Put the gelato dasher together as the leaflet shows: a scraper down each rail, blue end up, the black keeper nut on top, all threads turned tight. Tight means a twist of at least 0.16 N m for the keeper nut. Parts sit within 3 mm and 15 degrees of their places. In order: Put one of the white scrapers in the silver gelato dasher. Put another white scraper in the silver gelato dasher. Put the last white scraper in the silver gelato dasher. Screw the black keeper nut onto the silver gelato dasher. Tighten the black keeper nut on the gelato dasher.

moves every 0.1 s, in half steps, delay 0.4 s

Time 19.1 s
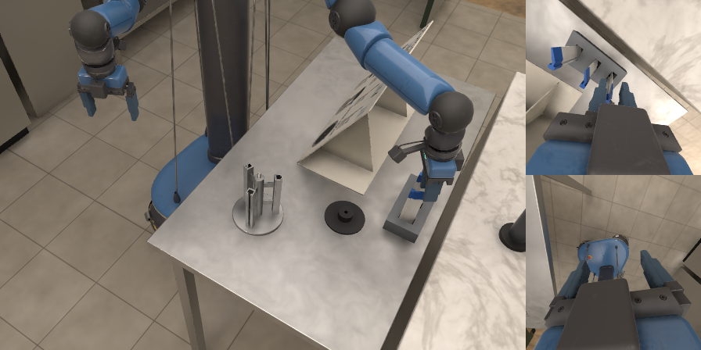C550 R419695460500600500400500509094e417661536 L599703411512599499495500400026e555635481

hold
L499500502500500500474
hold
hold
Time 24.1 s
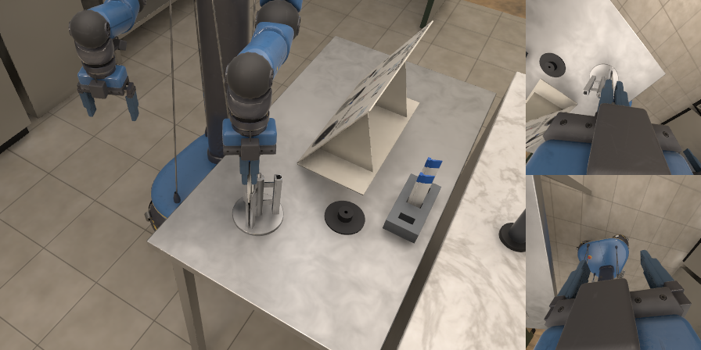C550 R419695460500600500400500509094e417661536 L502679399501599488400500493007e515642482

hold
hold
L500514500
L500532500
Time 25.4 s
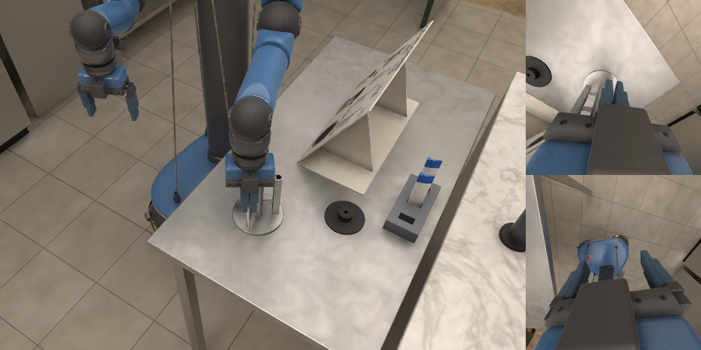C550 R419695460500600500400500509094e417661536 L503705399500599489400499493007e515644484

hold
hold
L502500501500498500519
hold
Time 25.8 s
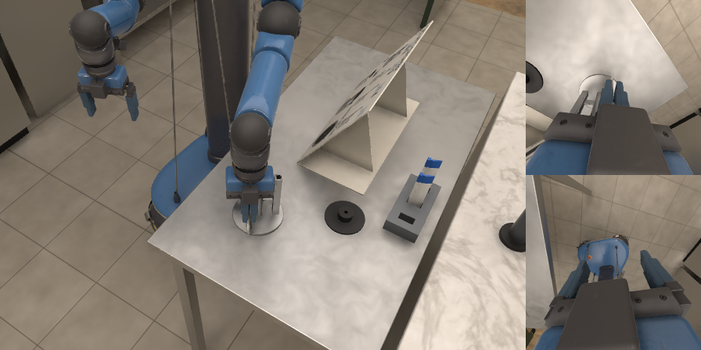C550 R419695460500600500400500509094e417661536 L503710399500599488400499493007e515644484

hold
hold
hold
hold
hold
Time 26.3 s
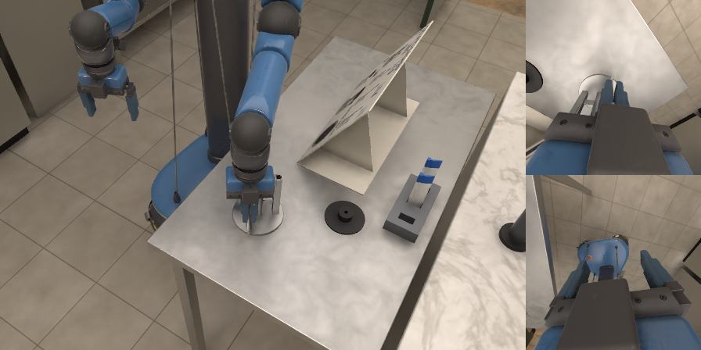C550 R419695460500600500400500509094e417661536 L503710399500599488400499492007e515644484

hold
hold
hold
L498498501
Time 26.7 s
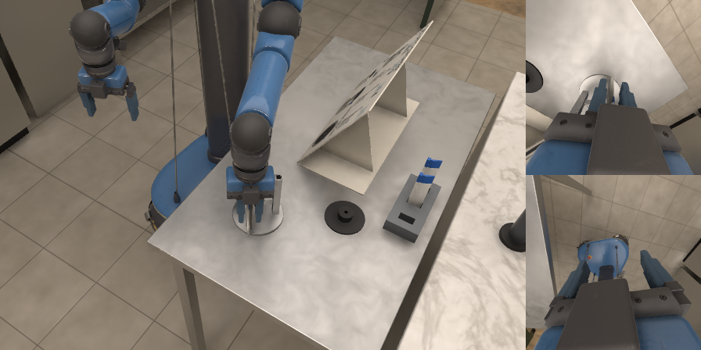C550 R419695460500600500400500509094e417661536 L503711399500599488400499492026e515644484

hold
hold
hold
L500498500
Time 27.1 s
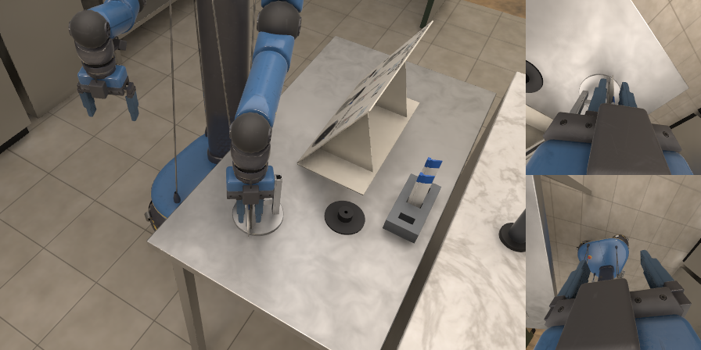C550 R419695460500600500400500509094e417661536 L503711399500599488400499492026e515644484

L500488500
L500472500
L500446500
L502424501
L508418502502498501500
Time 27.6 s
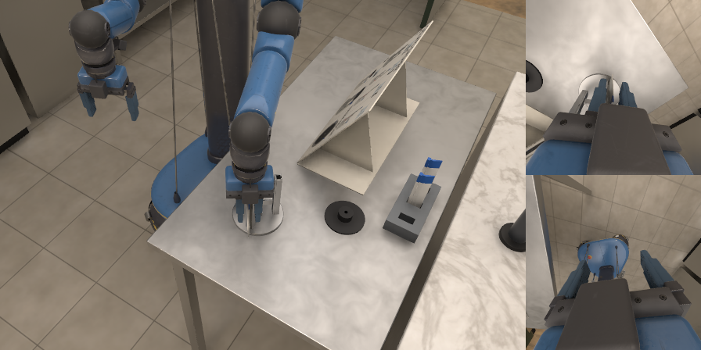C550 R419695460500600500400500509094e417661536 L502709399500599488400499492026e515644485

L519428506502492501500
L545454511501482502500
L568480516503472505500
L590498520504464507500
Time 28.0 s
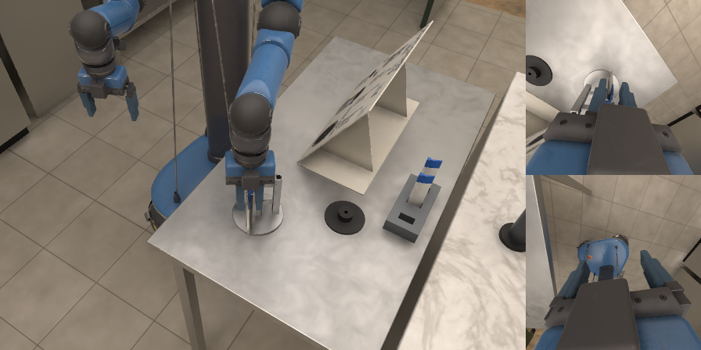C550 R419695460500600500400500509094e417661536 L503695399500599488400499491026e516644485

L602504523504460507500
L607506527504458507500
L607506527507458506500
L605506526507458506500
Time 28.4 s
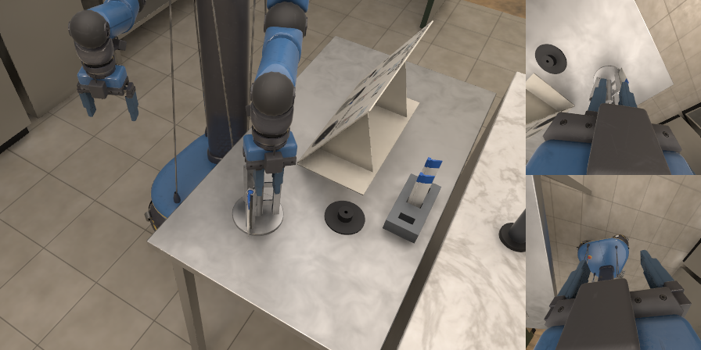C550 R419695460500600500400500509094e417661536 L517689402499599490404496472026e522646486

L603504524505456506500
L605504524505456506500
L605504524507458506500
L605504524507458504500
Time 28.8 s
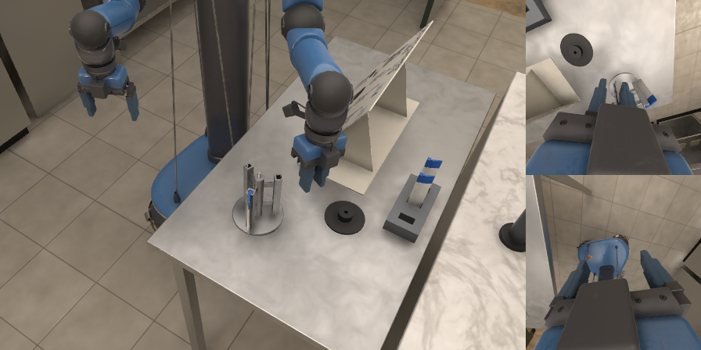C550 R419695460500600500400500509094e417661536 L540690408496600493418493443026e531648489

L605506524507458504500
L607506527507458504500
L607504527507458504500
L605504524508458502500
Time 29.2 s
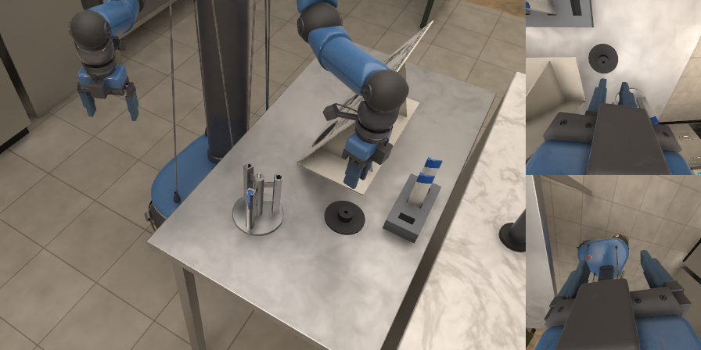C550 R419695460500600500400500509094e417661536 L564691413493600496442493419026e541646490

L602504523506458502500
L589504522506464502500
L572502517506470502500
L549500510504480501500
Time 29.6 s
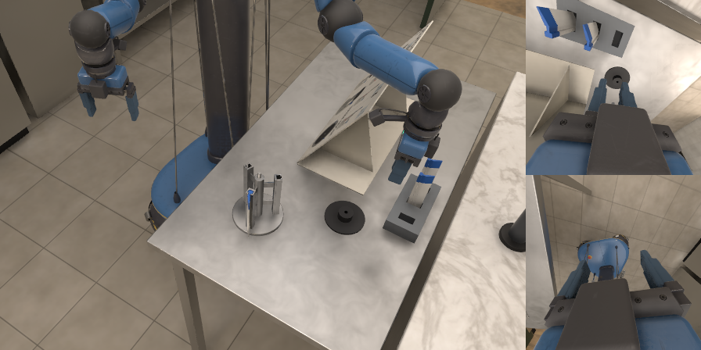C550 R419695460500600500400500509094e417661536 L587692419491600499471496404026e553642488

L527500508502490501500
L512500503
L504498501501498498500
L500500500
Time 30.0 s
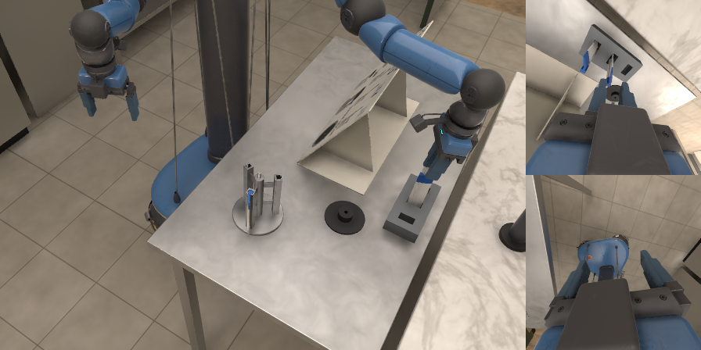C550 R419695460500600500400500509094e417661536 L603693422489599500494500400026e562636486

hold
hold
hold
L498508499
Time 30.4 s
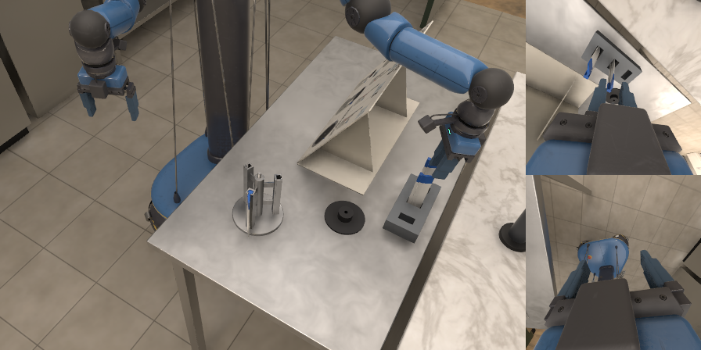C550 R419695460500600500400500509094e417661536 L605693423489599501496500400026e563635486

L496522501498502501500
L498542501
L500558500
L500564500
L500562500
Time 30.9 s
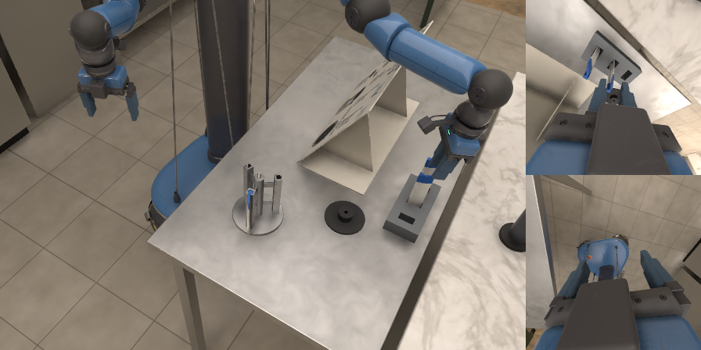C550 R419695460500600500400500509094e417661536 L605695423489599501496500400026e563635486

L500548500
L500528500
L500512500
hold
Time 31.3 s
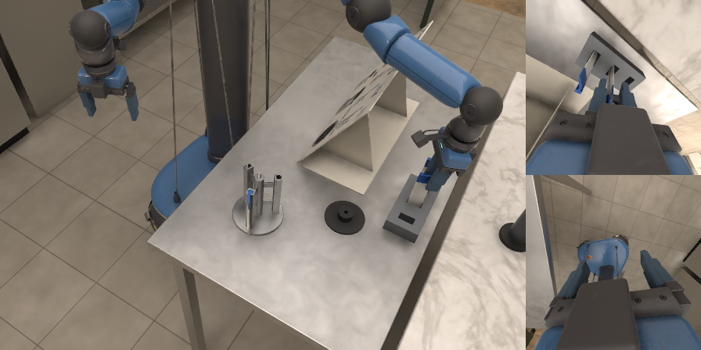C550 R419695460500600500400500509094e417661536 L604708423488599500495500400026e564633485

hold
L499498502500500500474
hold
hold
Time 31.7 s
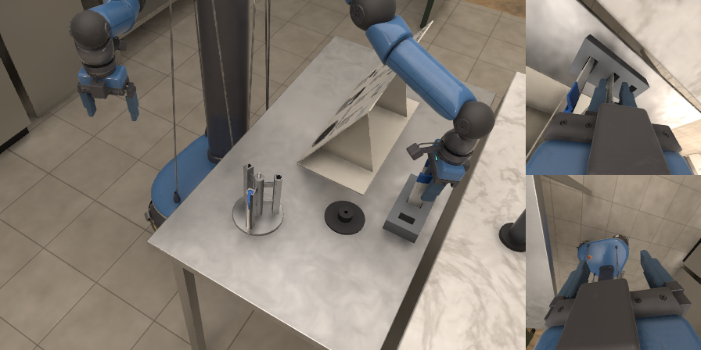C550 R419695460500600500400500509094e417661536 L605713423489599500495499400026e565632484

L500500500
hold
hold
hold
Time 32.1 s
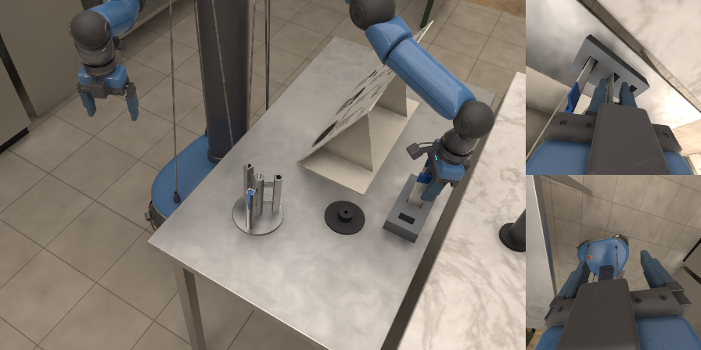C550 R419695460500600500400500509094e417661536 L605713423489599500495499400026e565632484

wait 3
R500494500 L500494500
R500482500e500482500 L500480500e500482500
R500466500e500464500 L499466502e500464500
R499458502e499456502 L499458502e500456500
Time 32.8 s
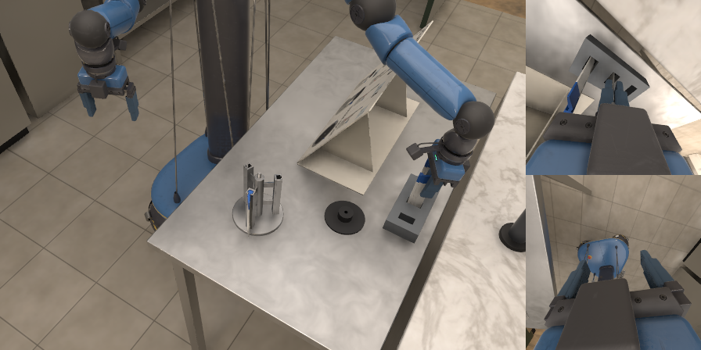C550 R419695460500600500400500509094e417661536 L605713423489599500495499400006e565632484

R499462502e499458502 L499462502e500458500
R499472502e499470502 L500472500e501468498
L500488500
hold
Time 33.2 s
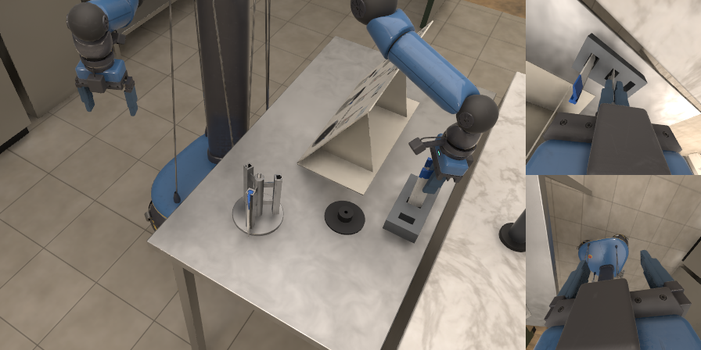C550 R419688460500600500400500509094e417655536 L605707423489599500495499400006e565626484

hold
hold
hold
L498484501
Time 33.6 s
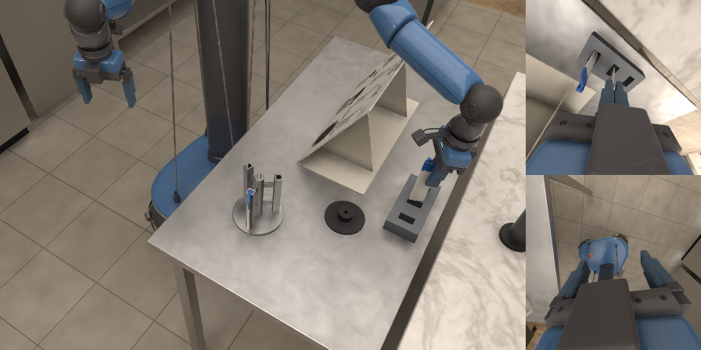C550 R419685460500600500400500509094e417651536 L605703423489599500495499400006e565622484

L498468499
L490448497496508499500
L481430494492518498500
L459434490487534496500
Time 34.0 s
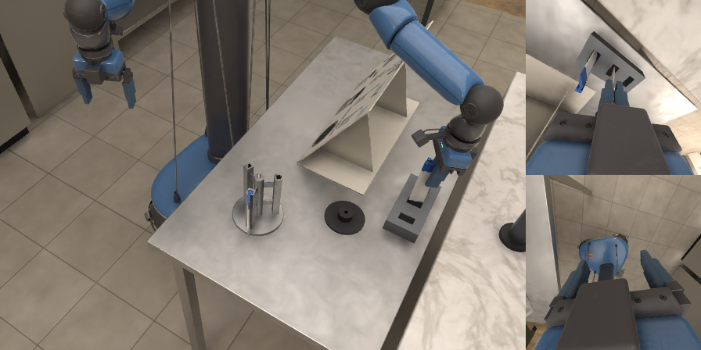C550 R419685460500600500400500509094e417651536 L604702423489599500495499400006e564623484

L442448483481548494500
L433462480478558491500
L430468477476564489500
L428472477475566484500
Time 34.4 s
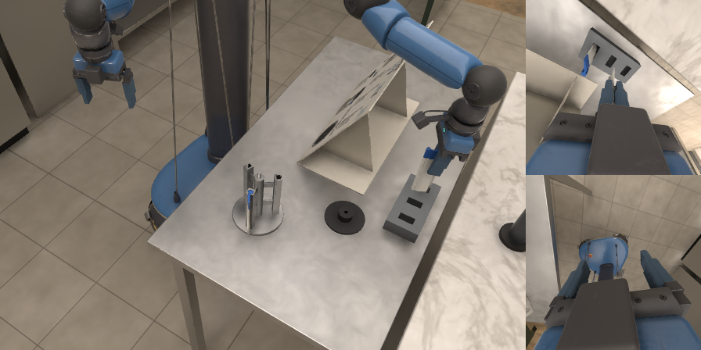C550 R419685460500600500400500509094e417651536 L600689421491599495481493402006e559630489

L428474477474564482500
L428474477476562481500
L428472477477562479500
L428472477478562475500
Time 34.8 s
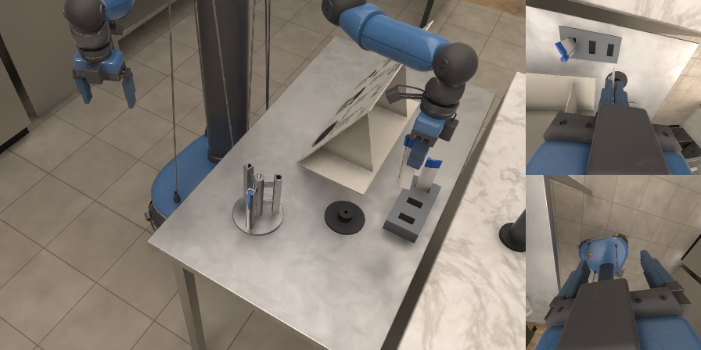C550 R419685460500600500400500509094e417651536 L585682417494598481438481424006e548638496

L427472479479560473500
L430472477477558470500
L430470477478558469500
L429470479481558465500
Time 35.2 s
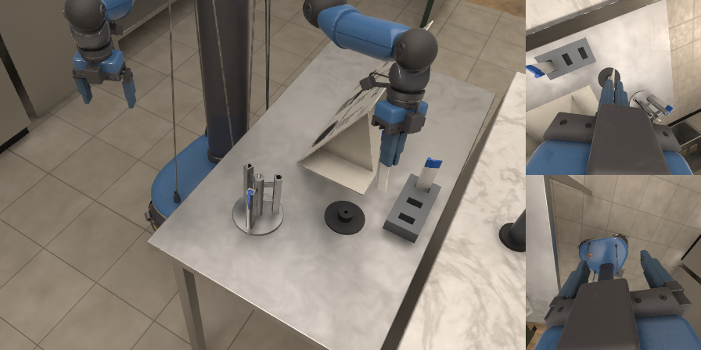C550 R419685460500600500400500509094e417651536 L569676412498594466408485465006e539643502

L429470479482556463500
L426474481484556462500
L425476486487556459500
L424484495494558457500
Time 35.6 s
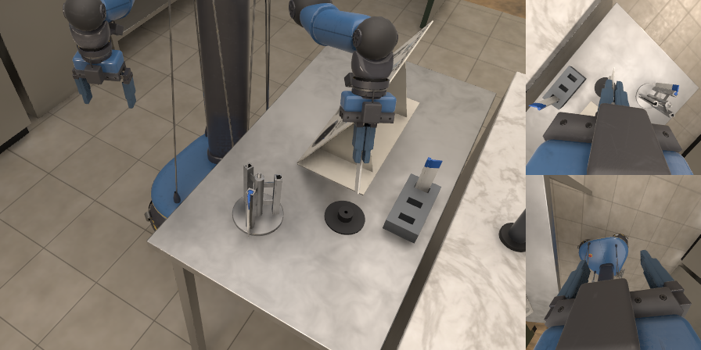C550 R419685460500600500400500509094e417651536 L553669407501587451401507509006e532646507

L424490505501558454500
L425498516510558457500
L428506527518556459500
L432514534525554464500
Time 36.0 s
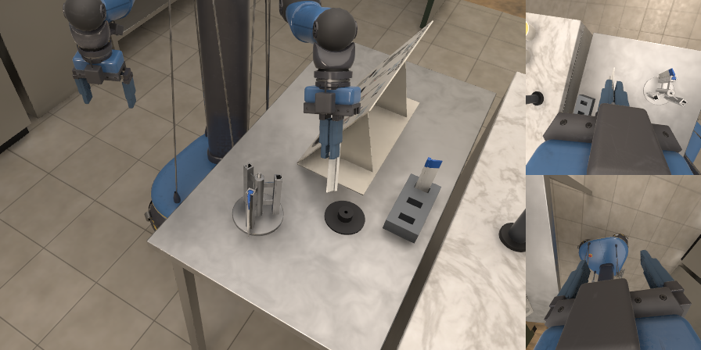C550 R419685460500600500400500509094e417651536 L537664404504581442420538547006e527648511

L436522542532552470500
L441524545535550473500
L442524548536550477500
L442524548537552480500
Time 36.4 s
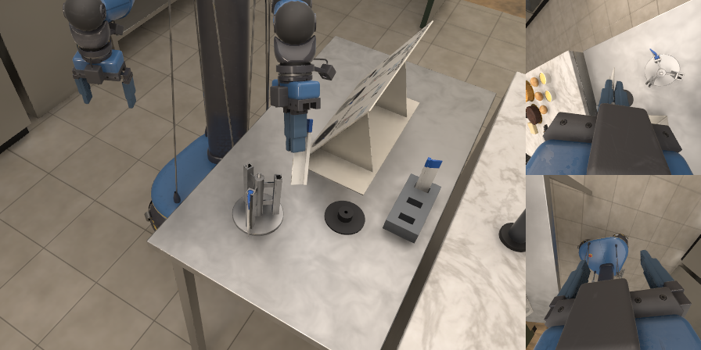C550 R419685460500600500400500509094e417651536 L521666409507586450462549579006e522648511

L442524548538552484500
L445522545535548487500
L453518538529542492500
L464516531524534495500
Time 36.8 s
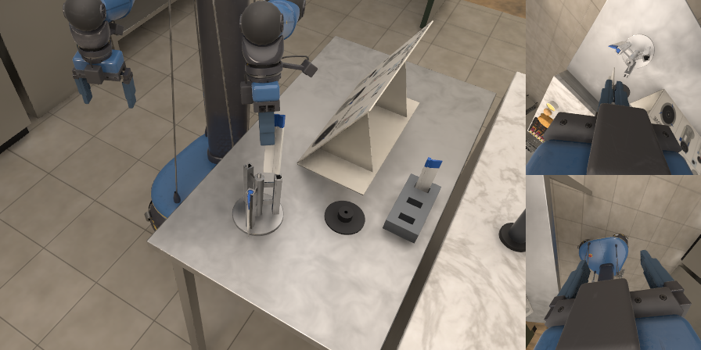C550 R419685460500600500400500509094e417651536 L508671419509595471505528596006e518647508

L475514522518526497500
L485516514511514499500
L493518508504506501500
L497512503
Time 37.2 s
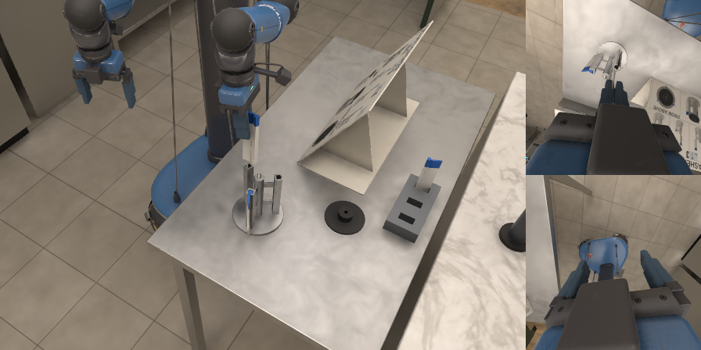C550 R419685460500600500400500509094e417651536 L497675428510599491537504593006e514645505

L500504500500500500500
hold
L500498500
hold
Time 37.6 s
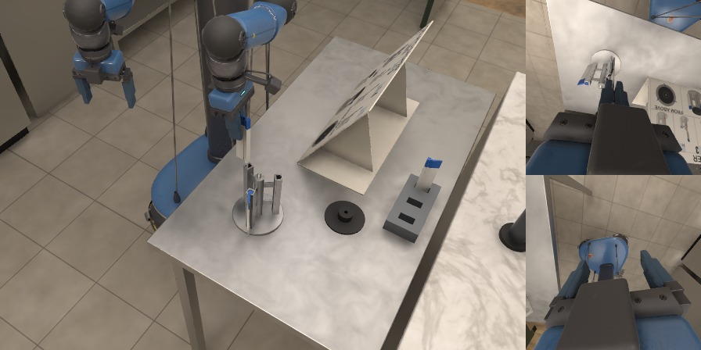C550 R419685460500600500400500509094e417651536 L495679430510599495544500590006e513645505

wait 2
L502502499
L505504497
L505506497
L502508499
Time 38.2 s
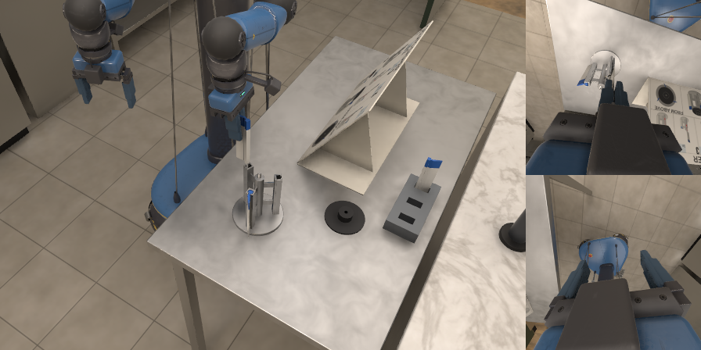C550 R419685460500600500400500509094e417651536 L495679430510599495544500590006e513645505

L500510500
L500510500
L500508500
hold
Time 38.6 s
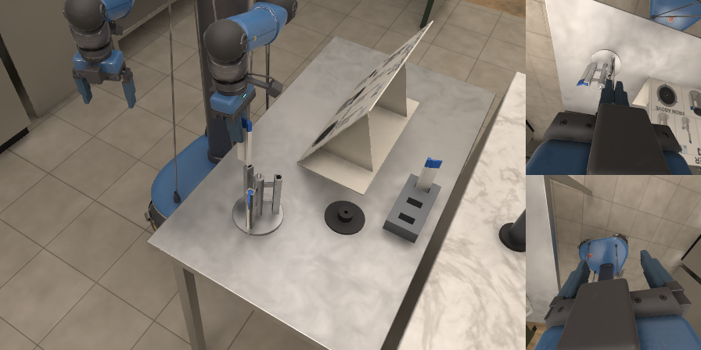C550 R419685460500600500400500509094e417651536 L496680429510599495544500590006e514645505

hold
hold
L500512500
L500530500
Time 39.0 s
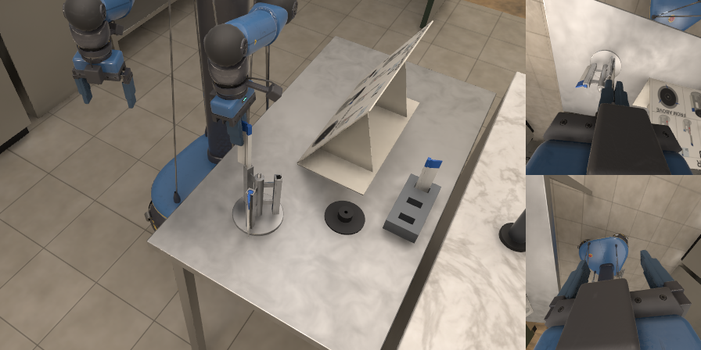C550 R419685460500600500400500509094e417651536 L496682429510599495544500590006e514645505

L499556502
L499576502
L500588500
L500590500498500499500
L500576500
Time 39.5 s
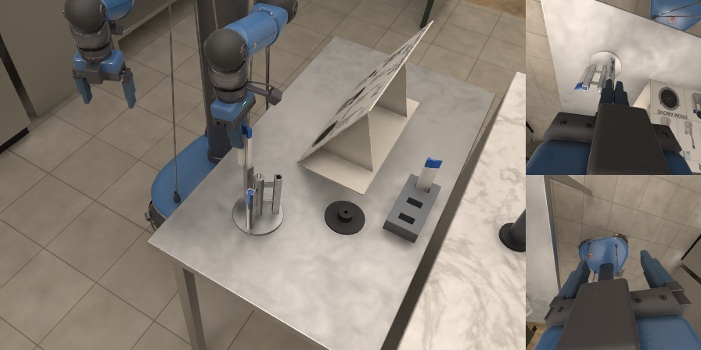C550 R419685460500600500400500509094e417651536 L496687429510599495544500590006e514646507

L500560500
L500536500
L500518500
hold
